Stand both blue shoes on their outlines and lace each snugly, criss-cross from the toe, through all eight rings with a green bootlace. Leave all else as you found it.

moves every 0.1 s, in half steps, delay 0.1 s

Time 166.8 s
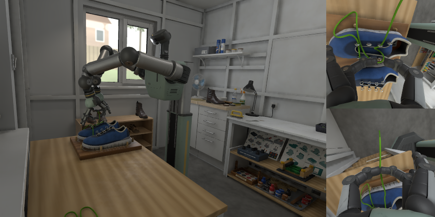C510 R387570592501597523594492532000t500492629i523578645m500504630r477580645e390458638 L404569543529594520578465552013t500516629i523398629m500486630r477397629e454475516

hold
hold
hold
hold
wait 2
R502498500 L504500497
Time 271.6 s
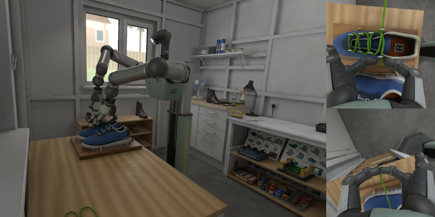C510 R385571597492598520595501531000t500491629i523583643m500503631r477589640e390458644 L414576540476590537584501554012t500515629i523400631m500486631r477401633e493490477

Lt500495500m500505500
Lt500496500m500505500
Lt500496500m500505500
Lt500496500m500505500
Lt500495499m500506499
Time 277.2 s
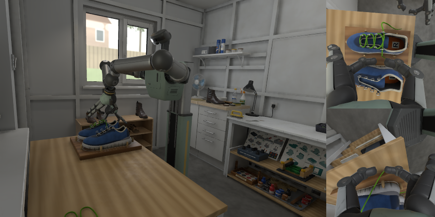C510 R412589594510598485597493522016t500482629i523602629m500516631r477603629e382480667 L416560536476590537584501554016t500517629i523405635m500484630r477398629e498481475

R472404483
R466410478
R461416475e514452498
R461422473e513456494
R470442481e509470492
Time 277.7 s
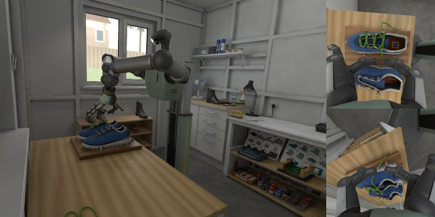C510 R403564588510598485597493522016t500482629i523602629m500516631r477603629e386467669 L416560536476590537584501554016t500517629i523405635m500484630r477398629e498482475

R482464489
R491482496
R500494498
R502498500
hold
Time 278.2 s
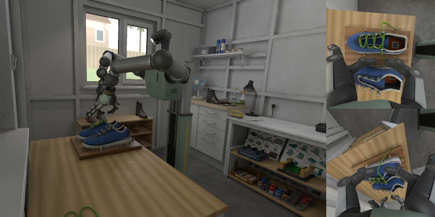C510 R400558586510598485597493522016t500482629i523602629m500516631r477603629e387464668 L416560536476590537584501554016t500517629i523405635m500484630r477398629e498481475

hold
B498506495
B495517485
B492529474
B489540466
L507498495 B487549459
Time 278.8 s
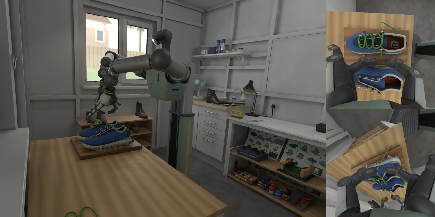C510 R406558586509598484599493515016t500482629i523602629m500516631r477603629e399464669 L418560535479590538588501548016t500517629i523405635m500484630r477398629e498481469

B485556452
B484560447
B484562445
B484562446
B485560448
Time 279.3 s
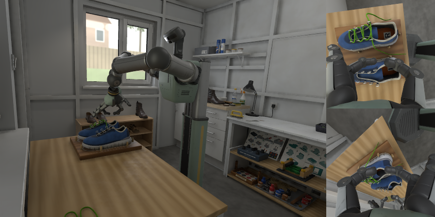C510 R424558584506598483600493498016t500482629i523602629m500516631r477603629e434464666 L427560531486590541595501531016t500517629i523405635m500484630r477398629e492481451

B486554452
B488545460
B490536468
B493527476
B496515486
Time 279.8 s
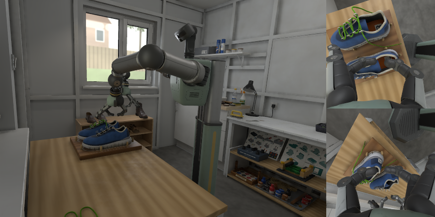C510 R438558578503598483598494482016t500482629i523602629m500516631r477603629e459464659 L433560526492590543599501516016t500517629i523405635m500484630r477398629e485481438

hold
hold
hold
hold
hold
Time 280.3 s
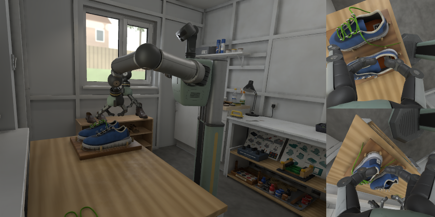C510 R439558579503598482598493481016t500482629i523602629m500516631r477603629e460464659 L433560527493590543599501515016t500517629i523405635m500484630r477398629e485481437

hold
hold
hold
hold
R504494509502498502500 L504500489498506502500i500493494m500501500
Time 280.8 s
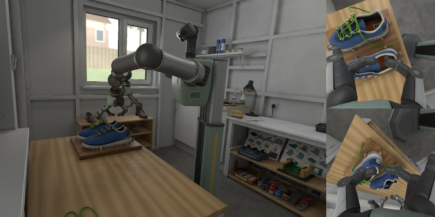C510 R439558578503598482598493481016t500482629i523602629m500516631r477603629e460464659 L433560526493590543599501515016t500517629i523405635m500484630r477398629e485481437

R506486521504494501500 L508504474497514505500t500498499i500495496m500504498r500503503
R509474541507486503500 L512508451495526507500t500499500i500494494m500501500r500500501
R513464561509480504500 L514512430492536510500i500496496
R514454579513476506500 L516518408488548512500i500496496r500499499e530490476
R514448589515472505500e547468536 L519522393486556515500e534486476
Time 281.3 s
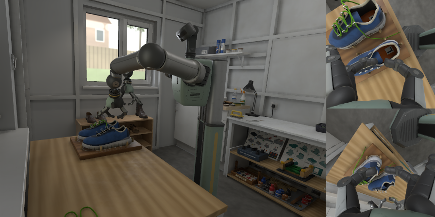C510 R441550592502599490600498495016t500482629i523602629m500516631r477603629e467460666 L436563510497592539599509487013t500516629i523402633m500486630r477399631e491480432

R513452581515474503500e550460528 L520522387484560515500i500496496r500498498
R513458571513478502500e546464520 L522522384484562515500r500497497
R509470549511484502500e529478513 L520522385486562515500
R505482528506490501500e513490506 L520524385488562512500
R502492514 L518524385490564510500
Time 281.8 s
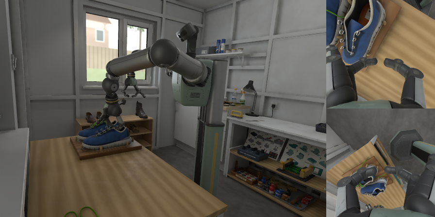C510 R443541607500600499599500512016t500482629i523602629m500516631r477603629e478453672 L441569482502596528578516440013t500516629i523402633m500486630r477400631e502479425

L519524383489566508500i500496496
L520522387489564506500e513494494
L520522387489564504500e509490496
L521522389491564504500e506492499
L522524384491566504500i500496496
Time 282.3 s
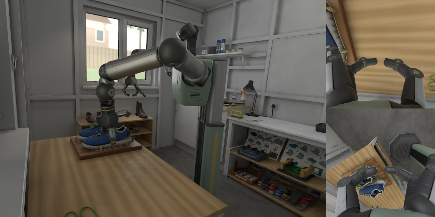C510 R443541608500600500599500513016t500482629i523602629m500516631r477603629e478453672 L446576450509598516529513405013t500516629i523402633m500486630r477400631e508478422

L520522387492566503500i500494494
L518522387494566499500e498514498
L518522387495564497500
L518524387495564495500i500496496e486520502
R502500502 L519524389495566495500
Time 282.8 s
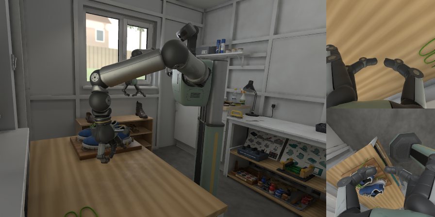C510 R443541608500600500599500513016t500482629i523602629m500516631r477603629e478453672 L451583418514599504470508405013t500516629i523401632m500486630r477400631e508481421

L522524386497566492500e481526506
L520522385497562494500e481534506
L519522389497552496500e483536505
L519524391497536496500i500496496e473542509
L517520403498520498500e466548516
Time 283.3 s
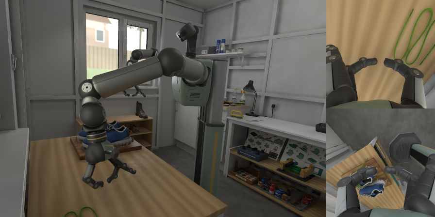C510 R443541608500600500599500513016t500482629i523602629m500516631r477603629e478453672 L457590386518598493425509434013t500516629i523402633m500486630r477400631e503490423

L512514429e464544517
L508508456
L503502481i500496496
hold
L503496504498500500500
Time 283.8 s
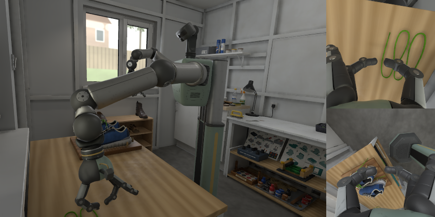C510 R443541608500600500599500513016t500482629i523602629m500516631r477603629e478453672 L459593372518598491422509438013t500516629i523402633m500486630r477400631e498496426

hold
Li500494494
hold
hold
Li500496496
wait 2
R501500504
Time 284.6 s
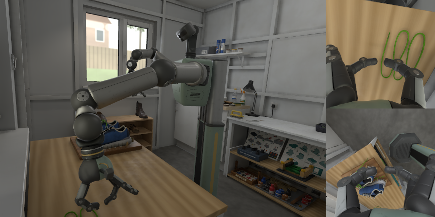C510 R443541608500600500599500513016t500482629i523602629m500516631r477603629e478453672 L459593372518598490422509438013t500516629i523401633m500486630r477400631e498496425

hold
Li500496496
R502498502
L501502508
L495510515
L486522525i500496496
